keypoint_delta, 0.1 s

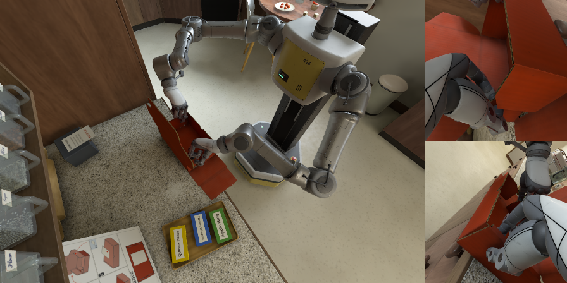R -155 693 547, -17 95 -27, 62 -11 -77, 0, tips 18 47 131, 20 66 133, 7 48 68, -11 46 60. L -76 698 332, -49 76 -43, 80 18 -57, 0, tips 19 -44 122, 20 -58 123, 7 -48 68, -11 -47 61. Base. Camera 1647, 0 85 52, 100 0 0

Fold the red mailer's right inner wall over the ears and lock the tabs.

R507516496491500514491503513t494505499i499496499m500500499r500500500 L499502499500501500500501500t505475487i505523483r500500500 B500500500
